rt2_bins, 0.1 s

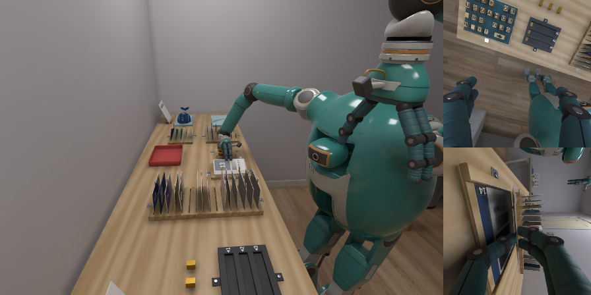R 309 -442 47, 24 95 -21, 6 20 98, 0, tips 0 -7 144, 12 6 146, -12 7 146. L 328 292 407, 0 0 -100, 0 -100 0, 126, tips 0 75 145, 12 -74 147, -12 -74 147. Base. Camera 707 560 580, -31 -86 -40, -94 34 0

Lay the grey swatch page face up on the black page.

0 128 128 128 128 128 128 255 128 124 130 128 130 129 128 130 129 128 128 128 128 128 128 0 128 128 128 128 128 128 128 128 128 128 128 128
